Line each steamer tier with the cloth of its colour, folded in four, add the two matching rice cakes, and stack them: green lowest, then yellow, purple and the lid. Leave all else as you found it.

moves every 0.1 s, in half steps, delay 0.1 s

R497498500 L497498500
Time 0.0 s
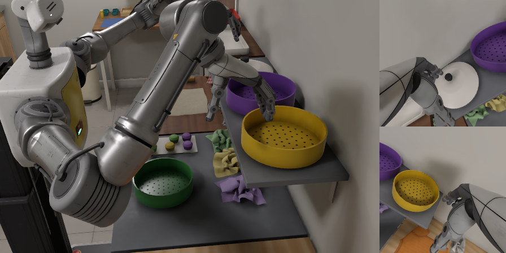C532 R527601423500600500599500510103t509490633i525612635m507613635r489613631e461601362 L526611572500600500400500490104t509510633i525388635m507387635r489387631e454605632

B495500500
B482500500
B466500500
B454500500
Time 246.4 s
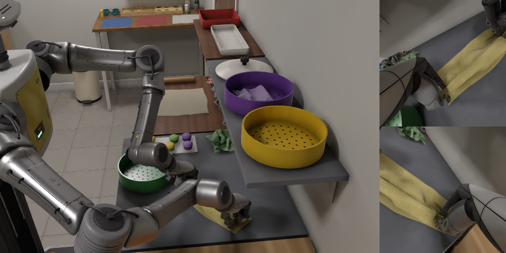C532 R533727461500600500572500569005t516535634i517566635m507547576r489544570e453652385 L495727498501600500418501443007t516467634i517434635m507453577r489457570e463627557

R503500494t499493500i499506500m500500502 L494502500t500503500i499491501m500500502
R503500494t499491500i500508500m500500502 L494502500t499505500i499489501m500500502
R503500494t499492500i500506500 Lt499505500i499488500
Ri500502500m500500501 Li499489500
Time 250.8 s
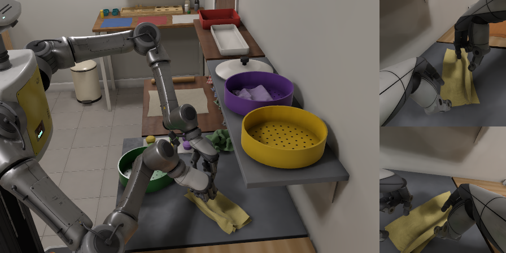C532 R509715483515595528590498457024t514523634i516579635m507547580r489543571e443682398 L510718507487597481413498549024t514478634i516421636m507453580r489457571e456617590

R481508536507524496500e499528552 L515502505494530503500
R480510534507524496500 L514504504493530504500
R483508532507524496500 L513504502493530504500
R486510526507524496500 L510504502494530503500
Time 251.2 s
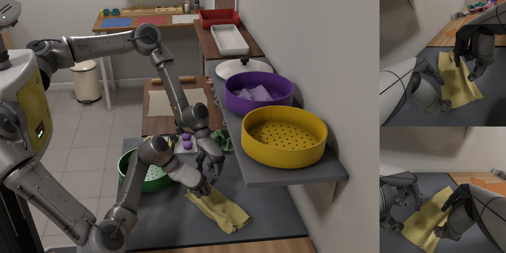C532 R506717490522593529581499442024t514523634i516579635m507547580r489543571e443688408 L513719507481596480426499567024t514478634i516421636m507453580r489457571e457616586

R489510524507522496500 L506504500494528503500
R492514518504514499500 L504508499496518501500
R495516515 L503512497
R497520511 L502516496
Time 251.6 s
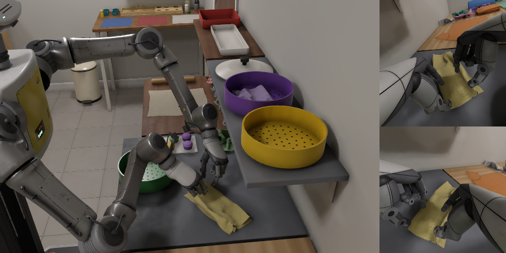C532 R504720494528591530573500431024t514523634i516579635m507547580r489543571e440693417 L514721507476595481438500578024t514478634i516421636m507453580r489457571e459618580

R497520508 L500518494
R497514503 L499512496
R499504501
Re507494499
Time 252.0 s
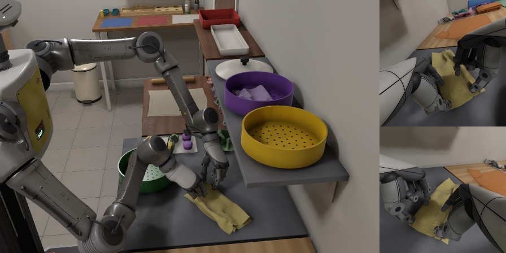C532 R504724496527591530573500432024t514523634i516579635m507547580r489543571e439695418 L515724507476595481438500578024t514478634i516421636m507453580r489457571e460621579

hold
hold
hold
hold
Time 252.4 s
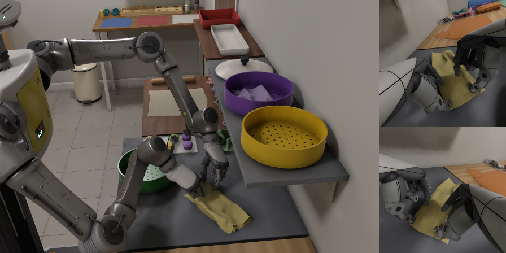C532 R504724496527591530573500432024t514523634i516579635m507547580r489543571e440694418 L515724507476595481437500578024t514478634i516421636m507453580r489457571e460621579

R499498499
hold
hold
hold
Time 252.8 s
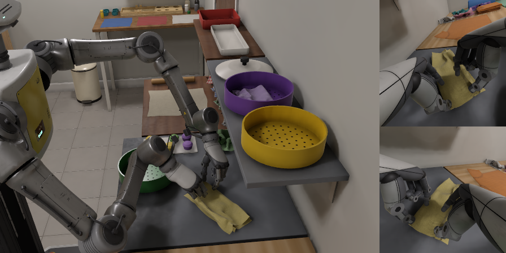C532 R504723496527591530573500432024t514523634i516579635m507547580r489543571e440694418 L515724507476595481437500578024t514478634i516421636m507453580r489457571e460621579

R497508497 L499508499
R497516494 L497518497
R497516494 L497518497
R497510497 L497510500
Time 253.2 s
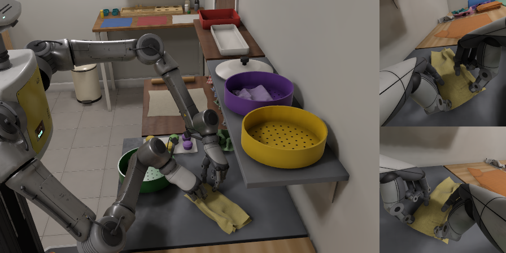C532 R504726495527591530573500432024t514523634i516579635m507547580r489543571e439695417 L515726506476595481437500578024t514478634i516421636m507453580r489457571e460623579

L497504500
R500504500 L497506500
R500504500
hold
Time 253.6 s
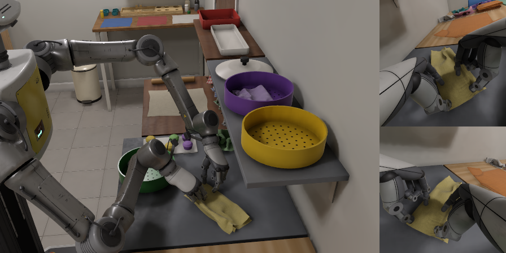C532 R504726495528591530573501432024t514523634i516579635m507547580r489543571e439695417 L515726506476595481437500578024t514477634i516421636m507453580r489457571e460624578

Li500501500
hold
Ri500498500 Lt500499500i500503500
Rt500501500i500497500 Lt500498500
